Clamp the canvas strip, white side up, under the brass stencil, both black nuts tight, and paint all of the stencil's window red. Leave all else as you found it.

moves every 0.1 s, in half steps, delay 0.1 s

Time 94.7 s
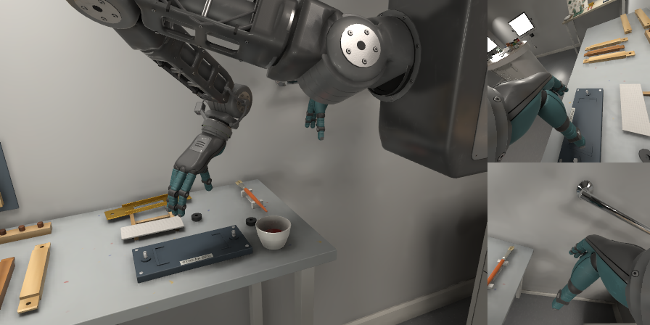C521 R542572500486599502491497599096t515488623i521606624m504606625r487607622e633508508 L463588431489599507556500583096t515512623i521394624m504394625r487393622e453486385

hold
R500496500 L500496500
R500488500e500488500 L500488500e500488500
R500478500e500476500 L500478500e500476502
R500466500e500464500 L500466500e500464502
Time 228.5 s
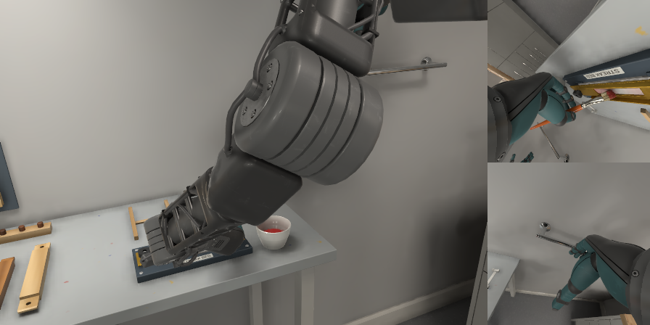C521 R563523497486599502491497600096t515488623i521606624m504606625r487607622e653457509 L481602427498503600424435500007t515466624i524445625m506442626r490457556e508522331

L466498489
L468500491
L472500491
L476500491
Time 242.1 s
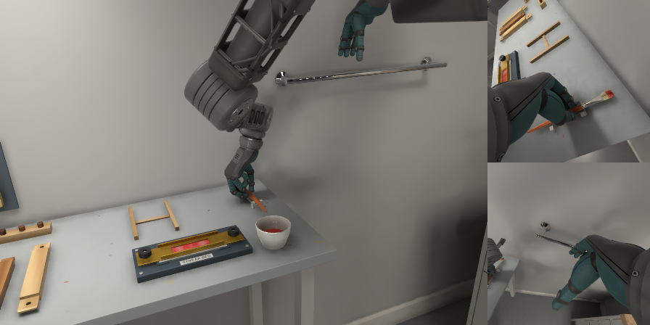C521 R563523497486599502491497600096t515488623i521606624m504606625r487607622e653457509 L493616495529594516586467540006t515466624i523445625m506443625r490457556e485530413

hold
Lt500490497i500503499m500504498
Lt500497499i500501499m500501499
Lt500501500i500499500m500499500
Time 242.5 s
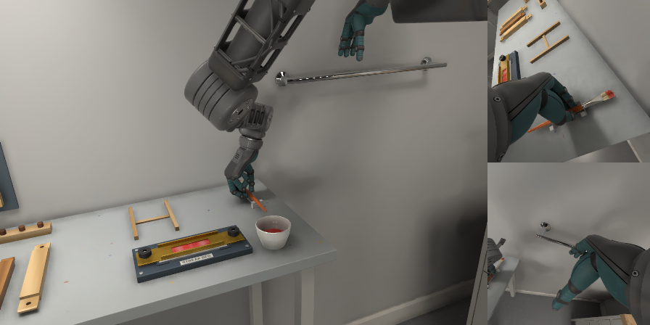C521 R563523497486599502491497600096t515488623i521606624m504606625r487607622e653457509 L493616495529594516586467540006t514466624i524445626m506443625r490457556e485530413

Lt500503500i500497500m500497500
Lt500505500i500495500m500495500
Lt500517500i499485500m500484500r500502504
Lt501524500i500473500m500481500r500501505
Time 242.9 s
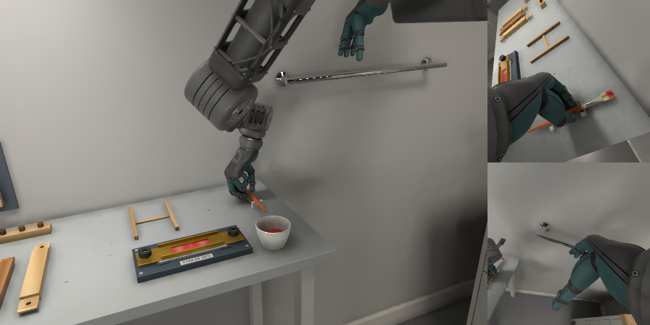C521 R563523497486599502491497600096t515488623i521606624m504606625r487607622e653457509 L493616495529594516586467540012t514469624i524442625m506440625r490457556e485530413

Lt501518500i500477500m500481500r500501505
Lm500487500r500501505
Lr500501505
Lr500501504
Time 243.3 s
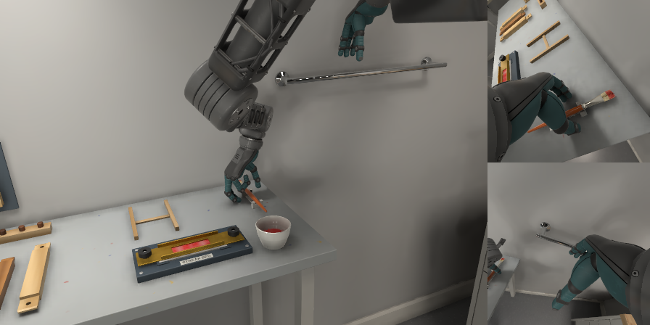C521 R563523497486599502491497600096t515488623i521606624m504606625r487607622e653457509 L493616495529594516586467540059t515491625i524416625m506417625r490459563e485530413

hold
hold
hold
L498496500
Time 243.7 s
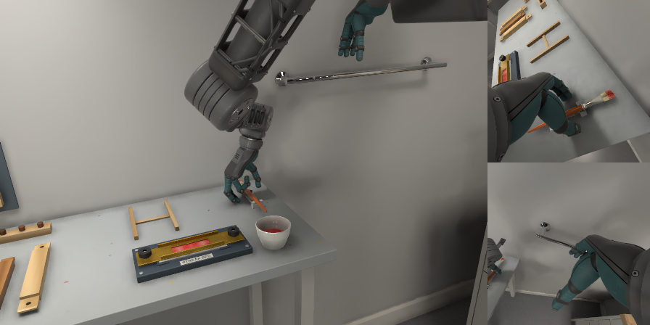C521 R563523497486599502491497600096t515488623i521606624m504606625r487607622e653457509 L493616495529594516586467540060t515491624i524416625m506415625r490459566e485530413

L494478496
L490456490
L491430480
L495414472
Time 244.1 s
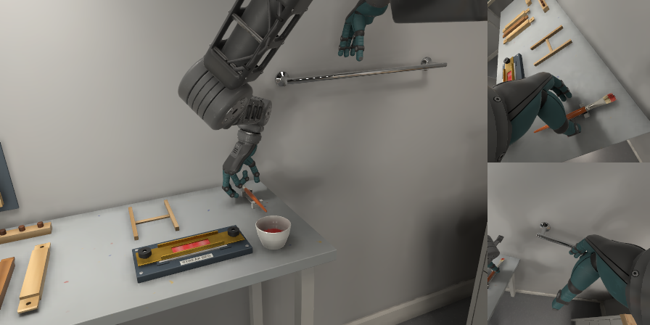C521 R563523497486599502491497600096t515488623i521606624m504606625r487607622e653457509 L492610494529594516585467540060t515491625i524416625m506415625r490459566e483529412

L501406468
L503410468e461474470
L505422470
L503436474498502500500
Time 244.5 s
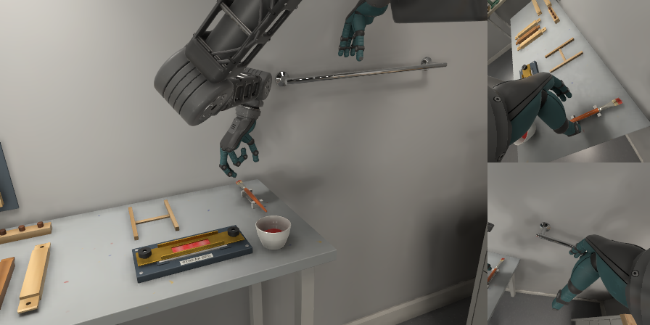C521 R563523497486599502491497599096t515488623i521606624m504606625r487607622e653457509 L492591487529594516585467540060t515491625i524416625m506415625r490459566e475525404

L505452480
L503464486
hold
L500494498
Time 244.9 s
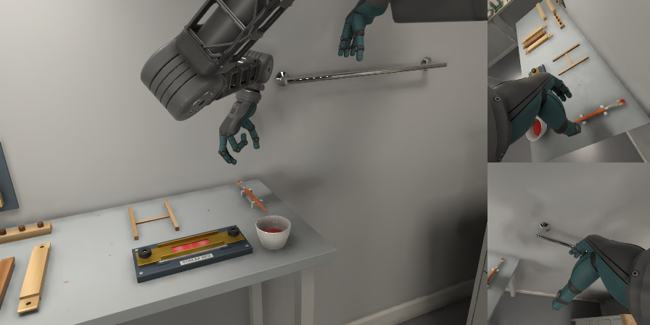C521 R563523497486599502491497600096t515488623i521606624m504606625r487607622e653457509 L493582483529594516586467540060t515491625i524416625m506415625r490459566e471522401

hold
hold
hold
hold
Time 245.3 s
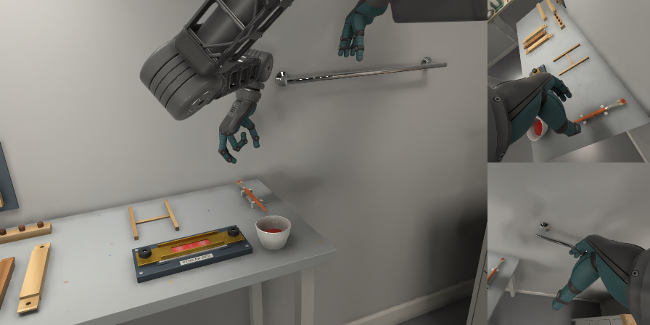C521 R563523497486599502491497600096t515488623i521606624m504606625r487607622e653457509 L493581483529594515586467540060t515491625i524416625m506415625r490459566e470522401

hold
hold
hold
hold
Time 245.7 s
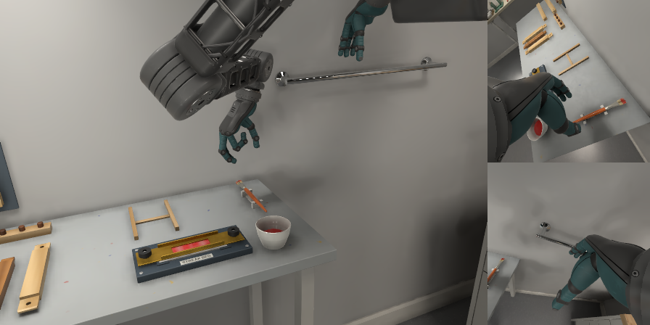C521 R563523497486599502491497600096t515488623i521606624m504606625r487607622e653457509 L493582483529594515586467540060t515491625i524416625m506415625r490459566e470522401

hold
hold
hold
hold
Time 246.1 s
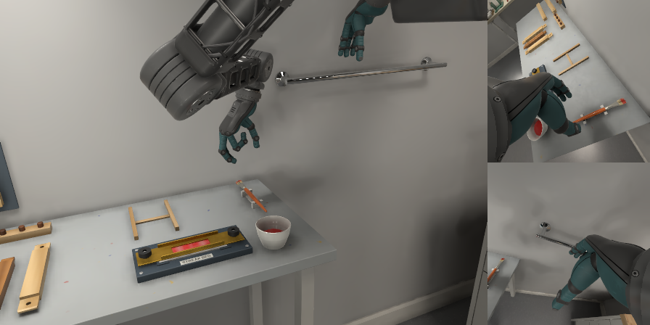C521 R563523497486599502491497600096t515488623i521606624m504606625r487607622e653457509 L493582483529594515586467540060t515491625i524416625m506415625r490459566e470522401

hold
hold
hold
hold
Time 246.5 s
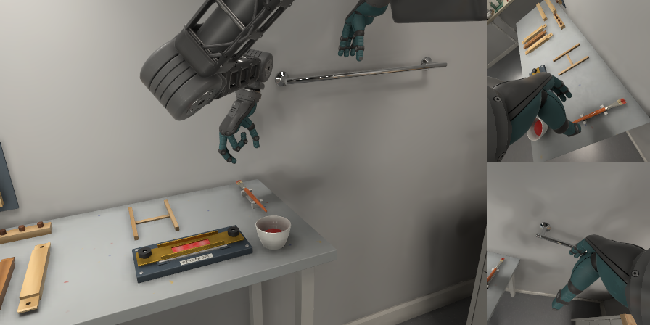C521 R563523497486599502491497600096t515488623i521606624m504606625r487607622e653457509 L493582483529594515586467540060t515491625i524416625m506415625r490459566e470522401

done
